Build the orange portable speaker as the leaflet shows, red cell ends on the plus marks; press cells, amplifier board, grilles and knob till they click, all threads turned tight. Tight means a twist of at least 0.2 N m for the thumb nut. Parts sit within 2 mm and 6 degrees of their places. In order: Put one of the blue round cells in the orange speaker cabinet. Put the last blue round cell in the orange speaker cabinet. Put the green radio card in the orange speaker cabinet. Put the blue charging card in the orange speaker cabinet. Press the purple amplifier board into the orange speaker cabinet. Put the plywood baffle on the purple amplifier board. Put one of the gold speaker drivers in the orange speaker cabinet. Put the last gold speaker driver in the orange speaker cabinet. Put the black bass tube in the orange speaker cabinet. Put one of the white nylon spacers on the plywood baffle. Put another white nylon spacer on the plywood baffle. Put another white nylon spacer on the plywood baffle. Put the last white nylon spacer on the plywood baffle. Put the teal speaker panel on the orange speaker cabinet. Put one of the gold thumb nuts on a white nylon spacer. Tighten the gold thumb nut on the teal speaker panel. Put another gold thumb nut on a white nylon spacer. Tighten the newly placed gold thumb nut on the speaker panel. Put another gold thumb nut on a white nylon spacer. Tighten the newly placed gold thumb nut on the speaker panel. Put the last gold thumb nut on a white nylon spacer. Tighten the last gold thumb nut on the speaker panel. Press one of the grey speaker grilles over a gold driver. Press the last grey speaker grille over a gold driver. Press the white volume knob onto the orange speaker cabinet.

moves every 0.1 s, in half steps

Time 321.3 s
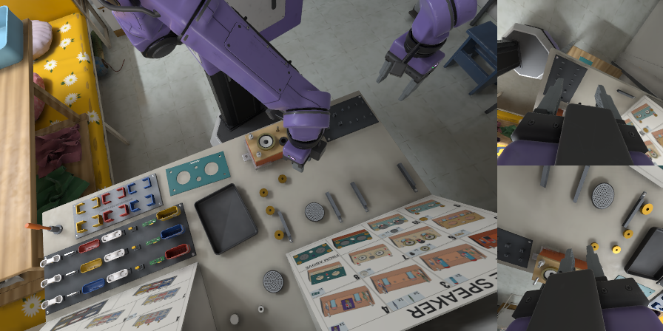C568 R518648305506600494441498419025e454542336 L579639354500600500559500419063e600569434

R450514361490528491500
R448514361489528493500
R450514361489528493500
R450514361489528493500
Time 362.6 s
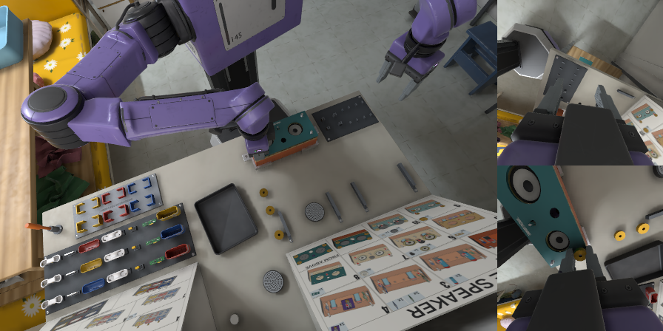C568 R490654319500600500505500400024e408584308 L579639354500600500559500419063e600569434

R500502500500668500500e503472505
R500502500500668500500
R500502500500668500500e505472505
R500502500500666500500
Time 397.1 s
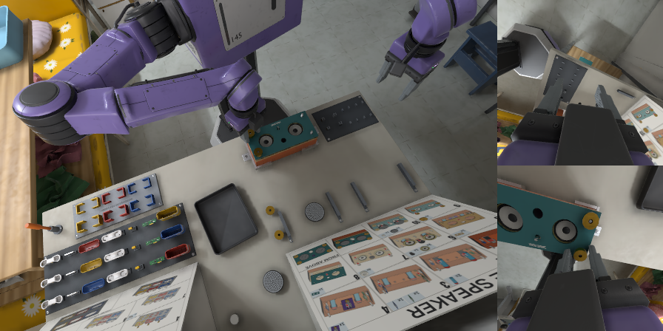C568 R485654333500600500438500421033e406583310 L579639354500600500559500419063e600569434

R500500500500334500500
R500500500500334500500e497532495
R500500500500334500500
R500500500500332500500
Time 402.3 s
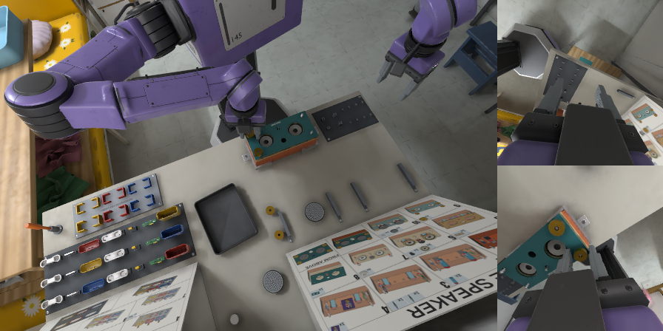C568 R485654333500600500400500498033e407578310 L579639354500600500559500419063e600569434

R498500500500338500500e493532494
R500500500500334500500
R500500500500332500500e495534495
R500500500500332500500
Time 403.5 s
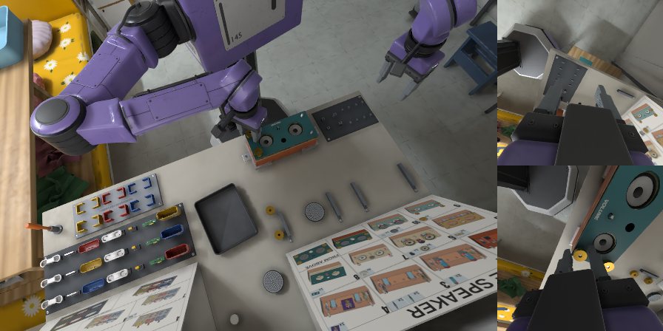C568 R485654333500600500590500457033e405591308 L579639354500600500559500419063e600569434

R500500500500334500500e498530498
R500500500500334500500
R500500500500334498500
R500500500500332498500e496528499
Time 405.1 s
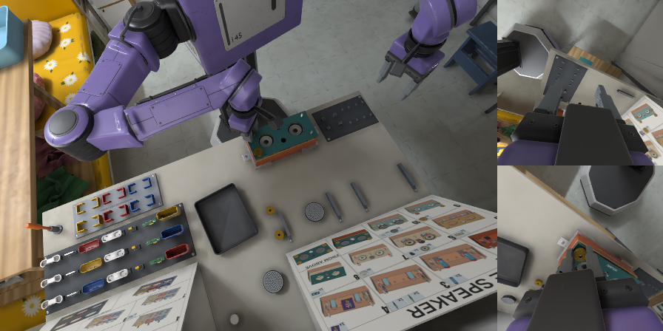C568 R485654333500600500551500586024e405598308 L579639354500600500559500419063e600569434

R500500500500666500500
R500500500500666500500e500474502
R500500500500666500500
R500500500500666500500e498478502
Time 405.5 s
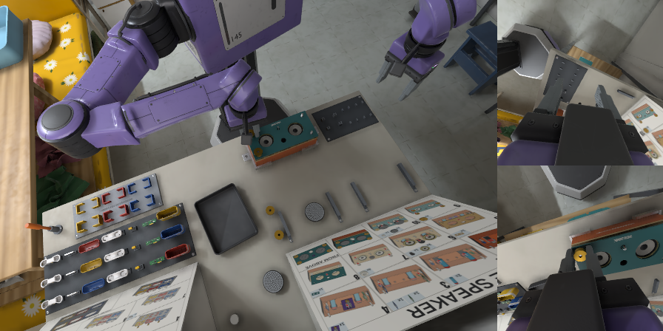C568 R485654333500600500599500515024e405594308 L579639354500600500559500419063e600569434

R500500500500668500500
R500500500500668500500e502476502
R500500500500668500500
R500500500500666500500e502476502
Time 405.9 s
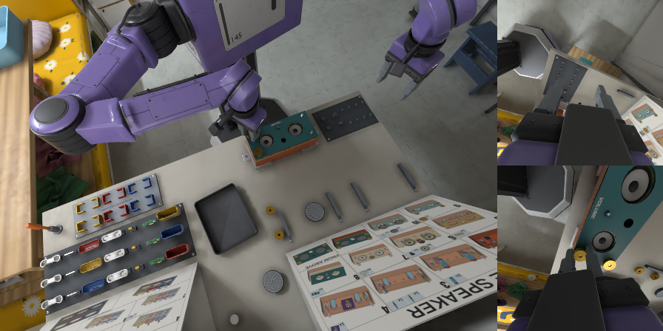C568 R485654333500600500573500431024e405590309 L579639354500600500559500419063e600569434

R500500500500666500500
R500500500500666500500e506480501
R500500500500666500500
R500500500500668500500
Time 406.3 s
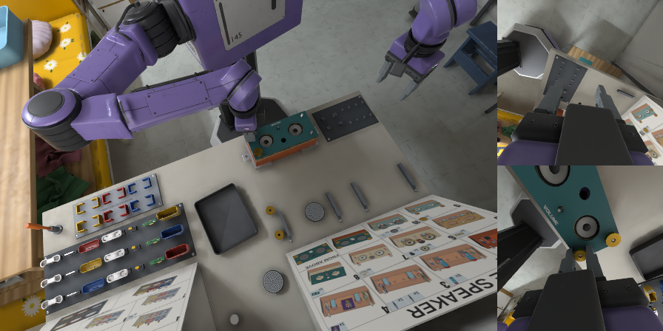C568 R485654333500600500492500400024e405586309 L579639354500600500559500419063e600569434

R500500500500668500500e503470505
R500500500500668500500
R500500500500666500500e505474505
R500500500500666500500
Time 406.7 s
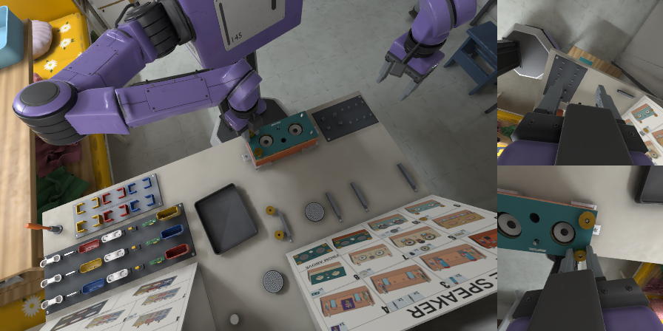C568 R485654333500600500417500444024e406581310 L579639354500600500559500419063e600569434

R500500500500666500500e505470505
R500500500500660500500
R500500500500618500500
hold
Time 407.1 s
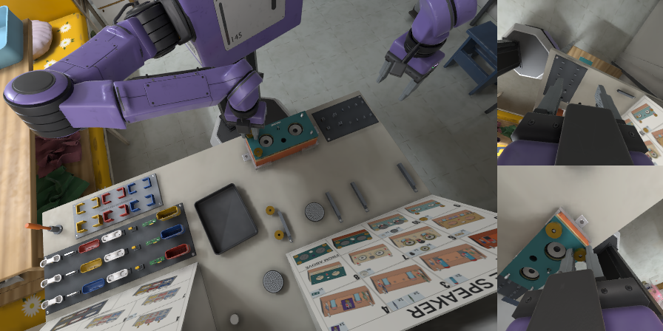C568 R485654333500600500403500524024e408576311 L579639354500600500559500419063e600569434

R500500500500530500500
hold
hold
hold
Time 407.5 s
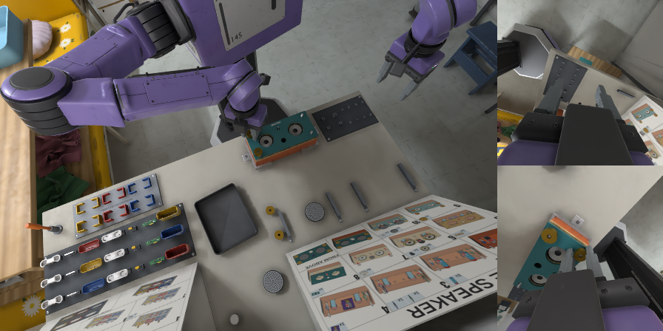C568 R485654333500600500407500537024e408575311 L579639354500600500559500419063e600569434

hold
R500500500500452500510e495514497
R500500500500404500509
R500500500500366500500e492534492
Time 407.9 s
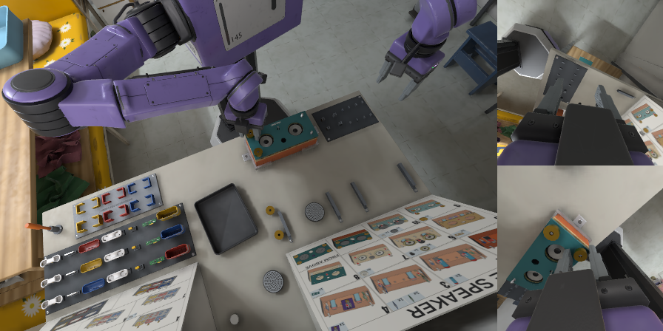C568 R485654334500600500402500519034e407577311 L579639354500600500559500419063e600569434

R498500500500350500500
R500500500500344500500e494536492
R500500500500342500500
R500500500500342500500e495532495
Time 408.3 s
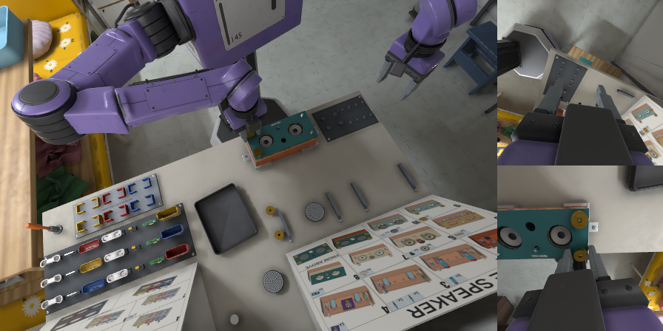C568 R485654333500600500419500441033e406582310 L579639354500600500559500419063e600569434

R500500500500342500500
R500500500500342500500e499532496
R500500500500340500500
R500500500500340500500
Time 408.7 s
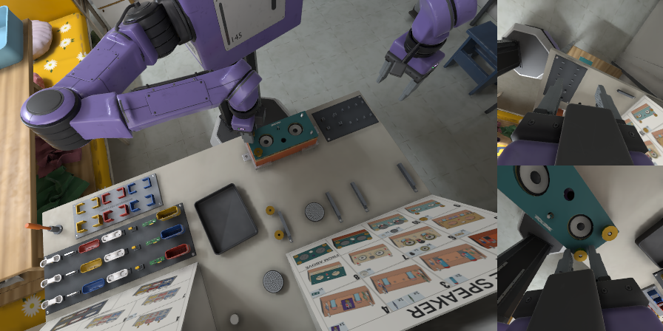C568 R485654334500600500491500400033e405586309 L579639354500600500559500419063e600569434

R500500500500340500500e495524497
R500500500500342500500
R500500500500342500500e497526497
R500500500500342500500
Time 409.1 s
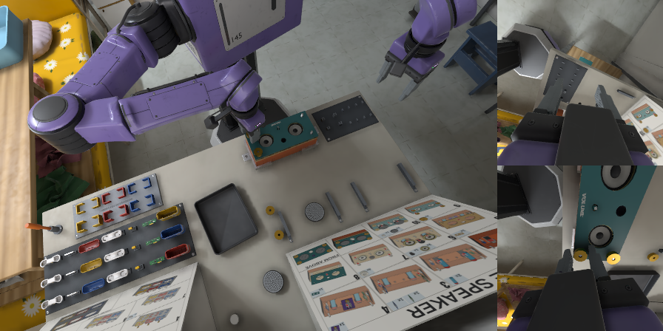C568 R485654333500600500570500428033e405590309 L579639354500600500559500419063e600569434

R498500500500342500500e500530498
R500500500498342500500
R500500500498340500500
R500502500500340500500e500526498
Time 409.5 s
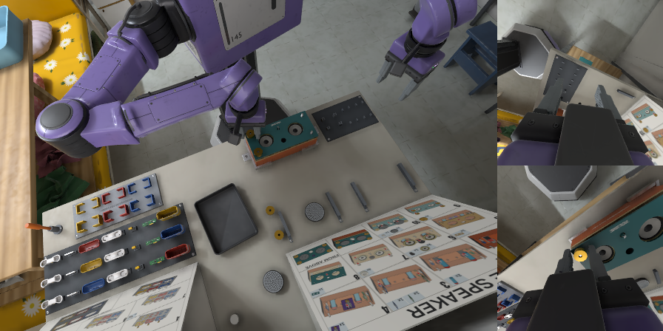C568 R485654333500600500600500505033e405594308 L579639354500600500559500419063e600569434

R500500500500340500500
R500500500500342500500
R500500500500350498500e496522499
R500500500500388500500
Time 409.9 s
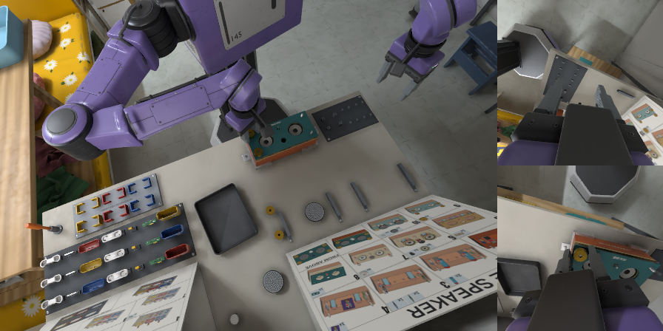C568 R485654333500600500562500579033e405597308 L579639354500600500559500419063e600569434

R500500500500442500467
R500500500500522500500
R500500500500588500500e500490500
R500500500500634500500
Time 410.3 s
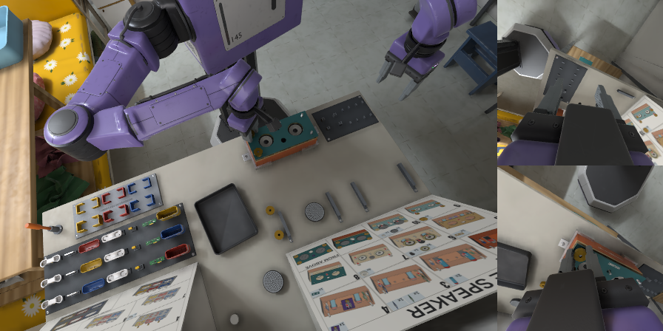C568 R485654333500600500555500584023e405598308 L579639354500600500559500419063e600569434

R500500500500656500500
R500500500500664500500e502478500
R500500500500666500500
R500500500500666500500
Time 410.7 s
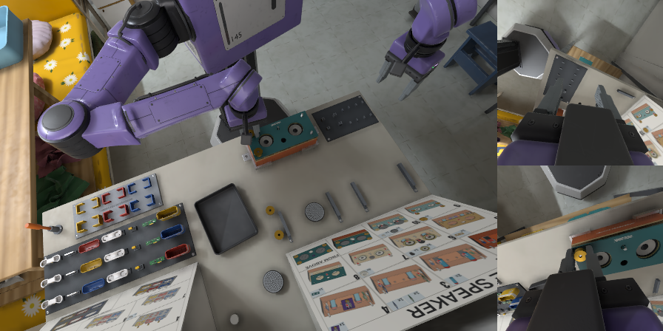C568 R485654333500600500599500514023e405594308 L579638354500600500559500419063e600569434

R500500500500666500500e500478502
R500500500500668500500
R500500500500668500500e502482502
R500500500500668500500
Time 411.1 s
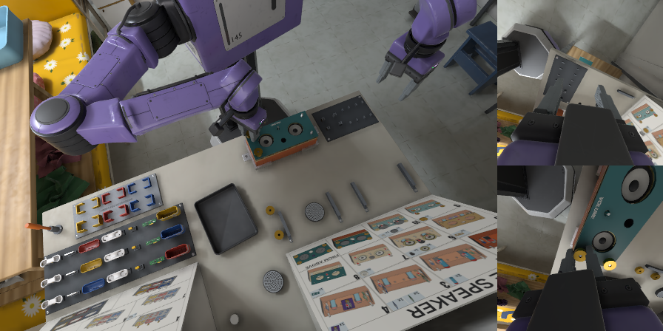C568 R485655333500600500572500431023e405590309 L579639354500600500559500419063e600569434

R500500500500662500500
R500500500500642500500e502478502
R500500500500618500500
R500500500500598500500
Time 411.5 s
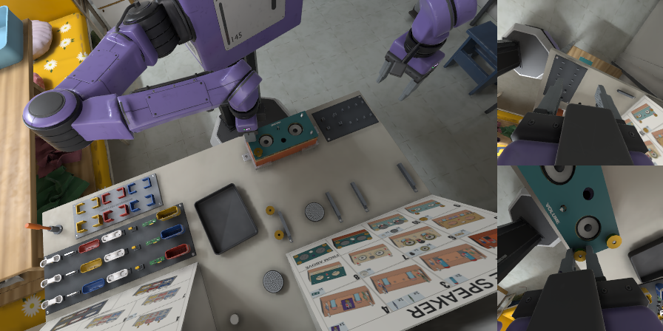C568 R485655333500600500501500400023e405587309 L579639354500600500559500419063e600569434

R500500500500588500500
R500500500500584500500e502488502
R500500500500584500500
R500500500500582500500
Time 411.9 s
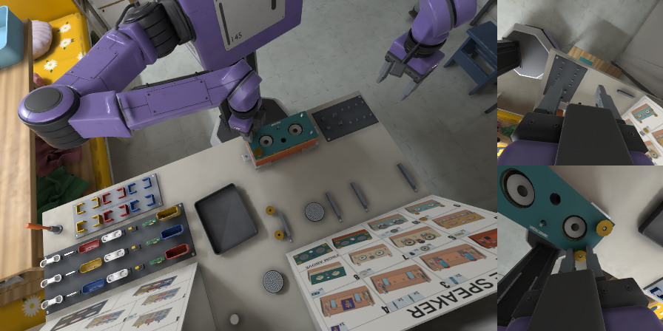C568 R485655333500600500456500410023e406584309 L579639354500600500559500419063e600569434

R500500500500582500500
R500500500500582500500e503484503
R500500500500584500500
R500500500500584500500e502486502
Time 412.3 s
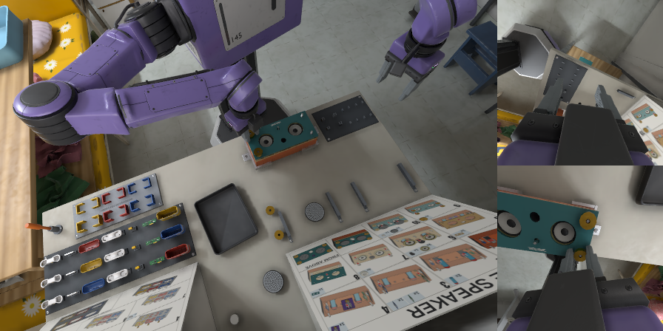C568 R485655333500600500421500438023e406582310 L579639354500600500559500419063e600569434

R500500500500582500500
R500500500500582500500e503488503
R500500500500582500500
R500500500500582500500
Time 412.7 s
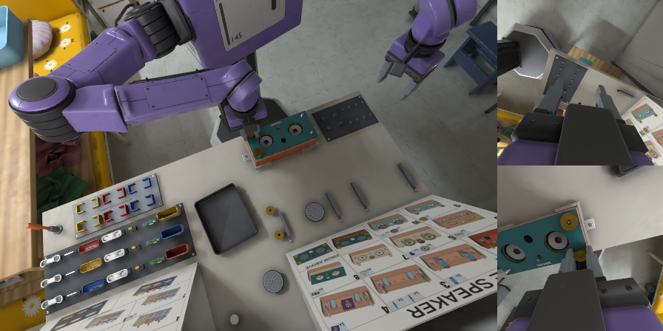C568 R485655333500600500402500479023e407580310 L579639354500600500559500419063e600569434

R500500500500584500500e503486503
R500500500500584500500
R500498500500580500500
R500498500500558500500
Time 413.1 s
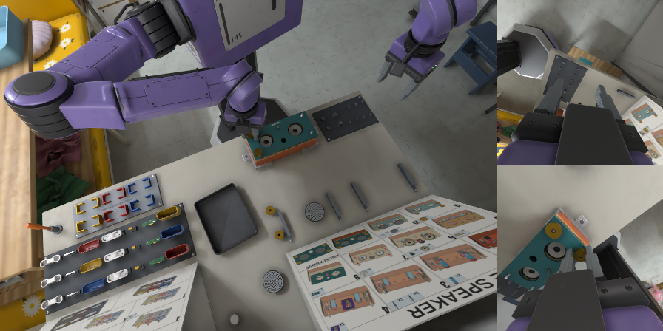C568 R485655333500600500403500523023e407577311 L579639354500600500559500419063e600569434

R500498500500534500500
hold
hold
hold
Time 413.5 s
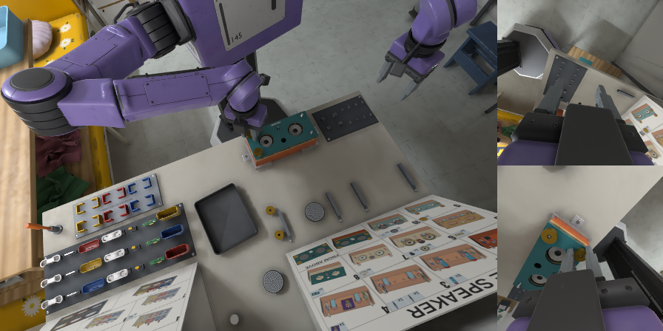C568 R485655333500600500407500537022e407576311 L579639354500600500559500419063e600569434

hold
R500500500500456500511e497516495
R500500500500412500500
R500500500500376500500
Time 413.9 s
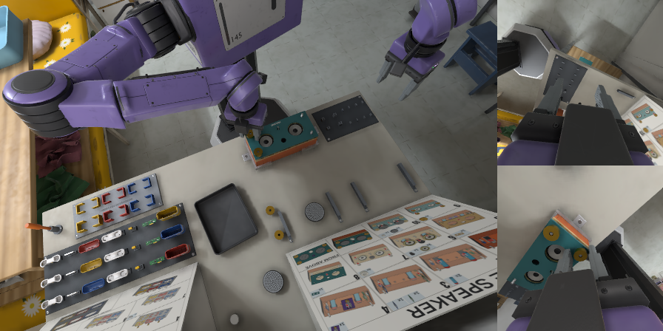C568 R485654333500600500402500520033e407577311 L579639354500600500559500419063e600569434

R498500500500362500500e495530495
R500500500500358500500
R500500500500356500500e493530494
R500500500500356500500
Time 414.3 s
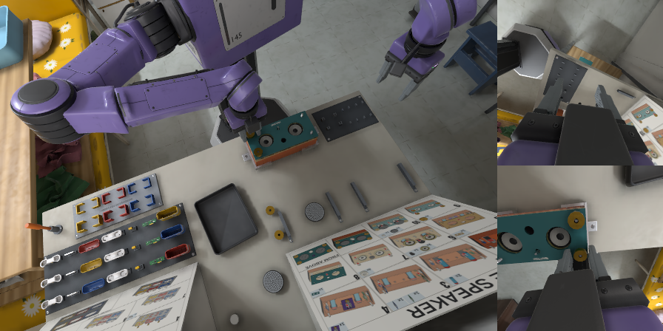C568 R485654333500600500415500448033e406581310 L579639354500600500559500419063e600569434

R500500500500362500500e497528495
R500500500500398500500
R500500500500444500467
R500500500500498500500
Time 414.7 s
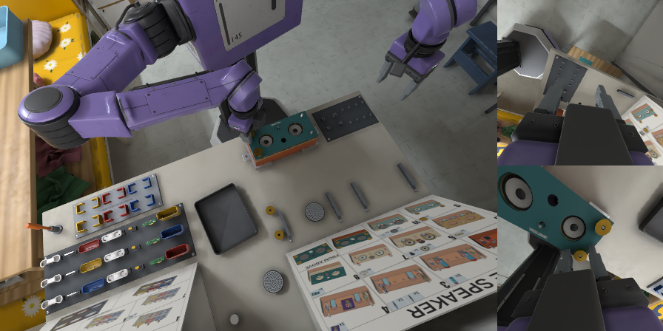C568 R485655333500600500459500409024e406585309 L579639354500600500559500419063e600569434

R500500500500538500500
R500500500500564500500e502488502
R500500500500574500500
R500500500500564500500
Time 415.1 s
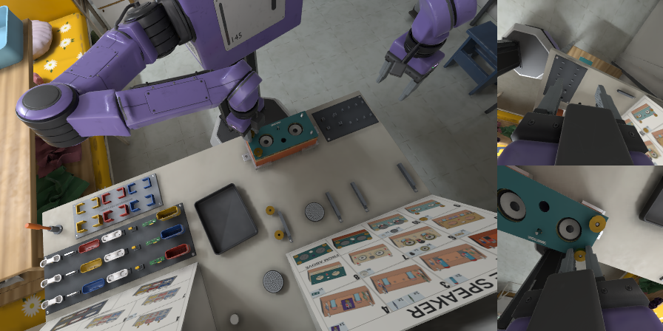C568 R485655333500600500438500421022e406583310 L579639354500600500559500419063e600569434

R500500500500482500500
hold
hold
hold
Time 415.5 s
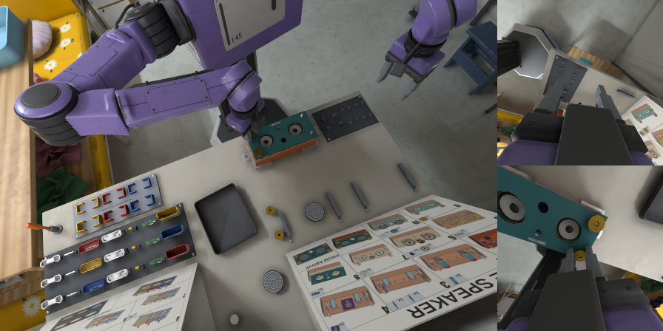C568 R485655333500600500442500419022e406583310 L579639354500600500559500419063e600569434

hold
R500500500500510500500
R500500500500524500500e498500500
R500500500500538500500
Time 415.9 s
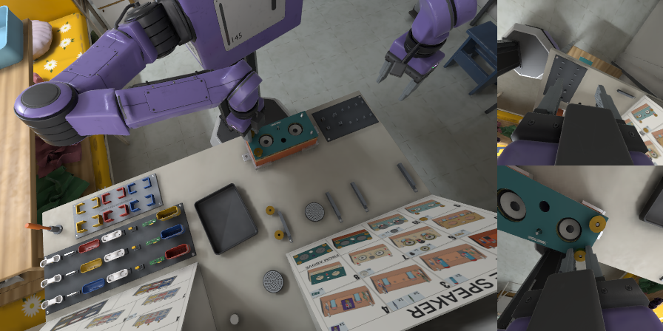C568 R485655333500600500441500419022e406583310 L579639354500600500559500419063e600569434

R500500500500542500500
R500500500500534500500
hold
hold
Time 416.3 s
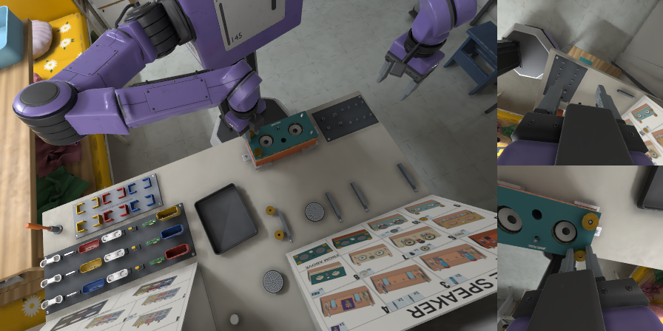C568 R485655333500600500428500430022e406582310 L579639354500600500559500419063e600569434

hold
hold
hold
R500498500500502500511
hold
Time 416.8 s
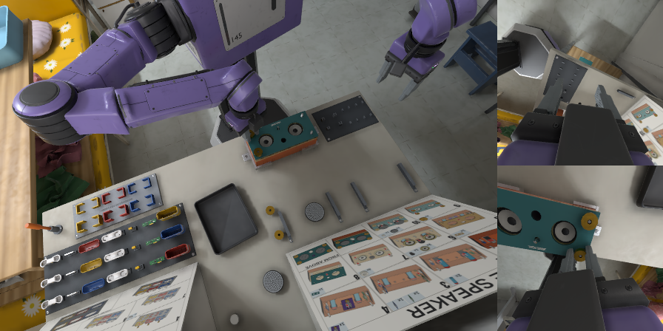C568 R485655333500600500427500432028e406582310 L579639354500600500559500419063e600569434

hold
hold
R500488500
R500468500
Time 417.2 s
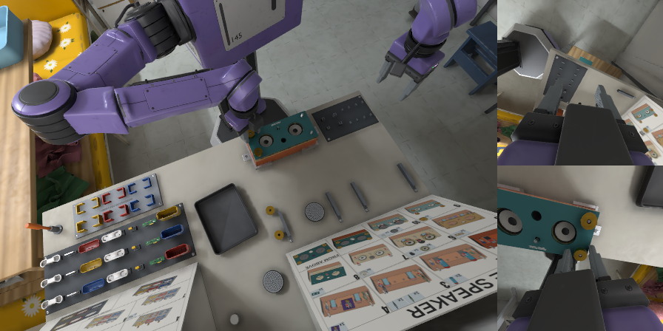C568 R485654333500600500427500432033e406582310 L579639354500600500559500419063e600569434

R502446490e490484508
R506428473e491482510
R513434445500494502500
R519458416500480500500
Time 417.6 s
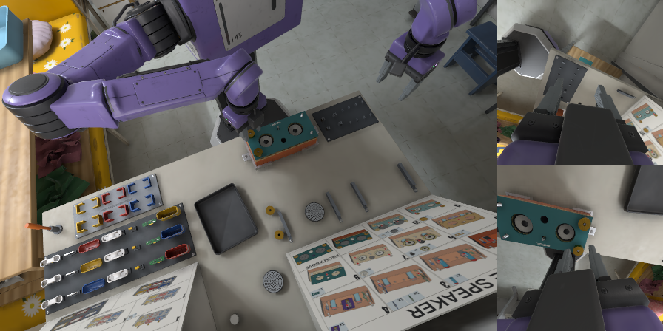C568 R486644328500600500428500431033e404579311 L579639354500600500559500419063e600569434

R525488391500470500500
R529510373500464500500
R531520364500464500503e526526483
R532524360498466500500e533528481
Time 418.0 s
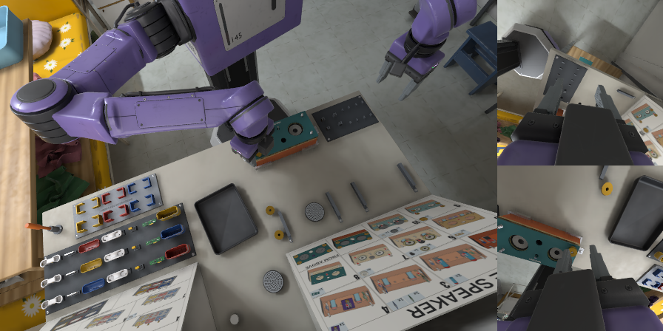C568 R491644309500600501441501419036e406581310 L579639354500600500559500419063e600569434

R532528360498464500500e542532479
R532532362498460500500e546528480
R529546375498464500500e548532480
R524564397498476500500e543534483
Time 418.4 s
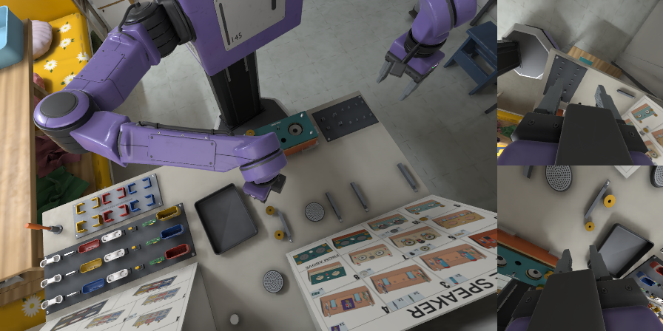C568 R495650289500600501458501409036e413585307 L579639354500600500559500419063e600569434

R517574428e536538486
R509572459
R504554481
R501532494
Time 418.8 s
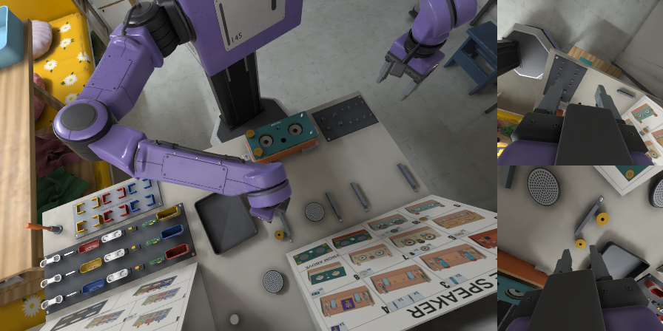C568 R497660281500600501461501408036e418590305 L579639354500600500559500419063e600569434

hold
R500506500
hold
hold
hold
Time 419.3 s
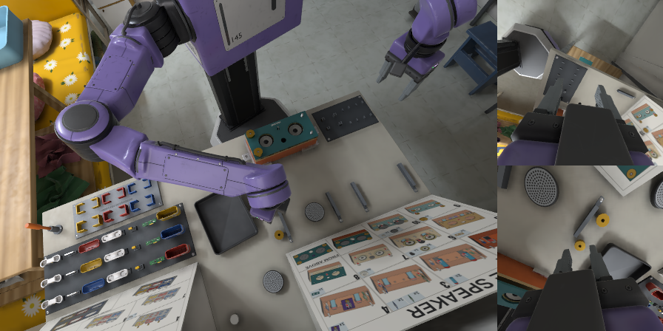C568 R497661281500600500461500408036e418591305 L579639354500600500559500419063e600569434

hold
R500520500
R500540500
R500552500
R500552500
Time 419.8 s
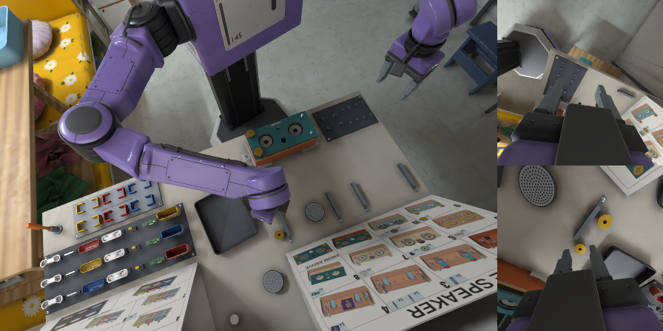C568 R497666281500600500461500408036e418593305 L579639354500600500559500419063e600569434

R500536500498498500500
hold
hold
R500502502500500500500
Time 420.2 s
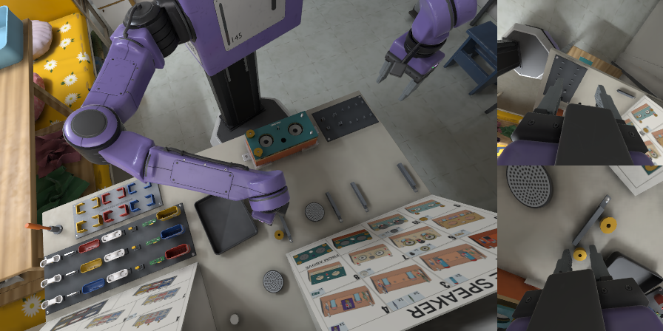C568 R497670281500600500462500407036e419594304 L579639354500600500559500419063e600569434

hold
R500500500500500500464
R500500500
hold
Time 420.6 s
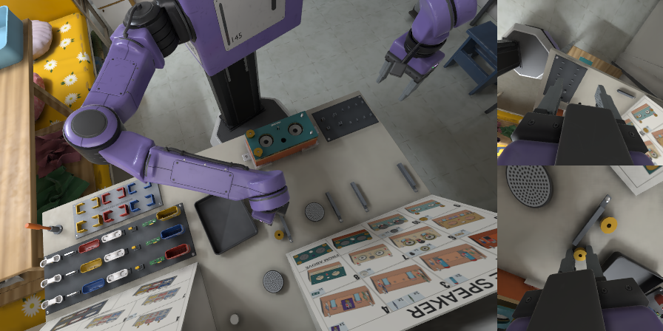C568 R497670281500600500462500407023e419594304 L579639354500600500559500419063e600569434

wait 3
R502480502e496498501
R503458505e496492501
R512434519500492500500
R521422534500478500500
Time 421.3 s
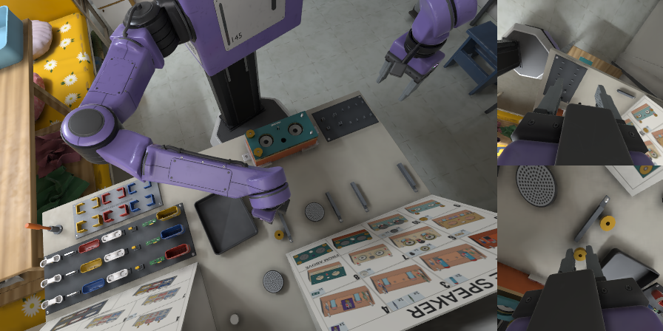C568 R498665282500600500463500407023e418593304 L579639354500600500559500419063e600569434

R524434540500444500500
R522454538500410500500e506496499
R521472536502384500500e509508498
R520482537500372500500e513512497
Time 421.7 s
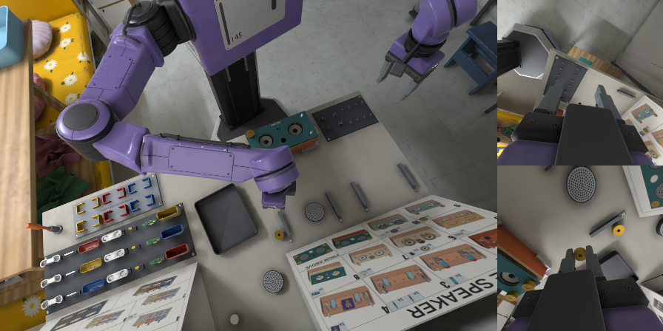C568 R501657288500600500501500400023e419591305 L579639354500600500559500419063e600569434

R525482543500368500500e517516496
R531482552500368500500e517516496
R532480557500368500500e526514496
R534480557500368500500e528510496
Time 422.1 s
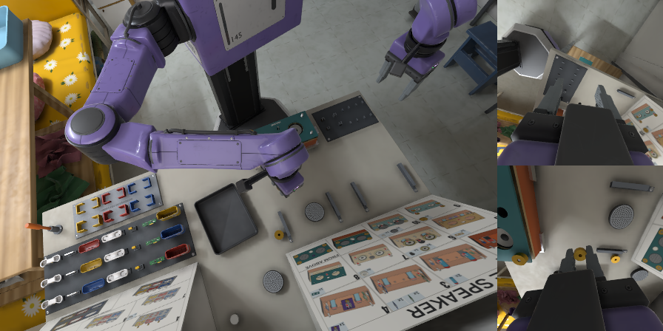C568 R505654295500600500566500425023e422593304 L579639354500600500559500419063e600569434

R534480559500366500500e528514496
R534480557500366500500e530514497
R534480559500366500500e531516497
R536480559500366500500e540518497
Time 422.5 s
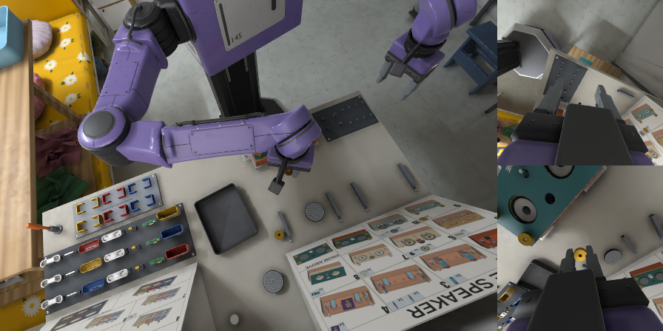C568 R511651304500600500599500488023e427595303 L579639354500600500559500419063e600569434

R536480559500366500500e537518498
R534480559500366500500e539518499
R534482559500366500500e543520500
R534480559500366500500e545524502
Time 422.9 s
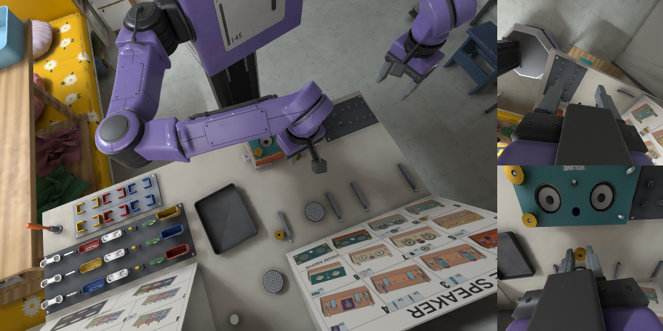C568 R516648314500600500582500557023e433598303 L579639354500600500559500419063e600569434

R534480559500366500500e551522503
R534480557502366498500e550524505
R533482555500366498500e550528507
R530482550502366500500e549534509
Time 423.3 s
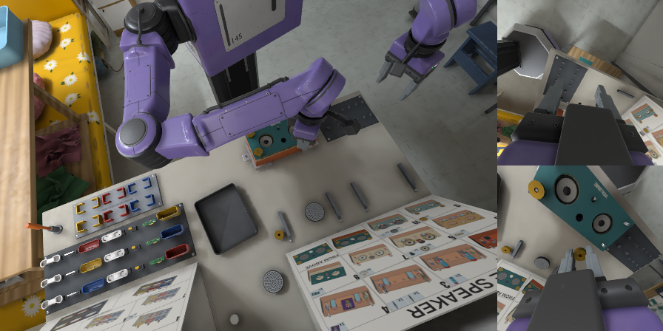C568 R522645322500600500524500597023e441602304 L579639354500600500559500419063e600569434

R525488543500366500500
R521494536500372500500
R521510536500400500500
R522526540500434500500
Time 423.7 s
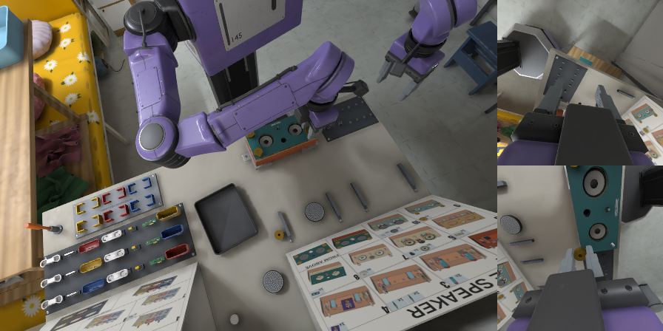C568 R525644329500600500457500590023e447607305 L579639354500600500559500419063e600569434

R519536533500464500500
R514540522e516542512
R506530512e505532507
R501518504e501520504
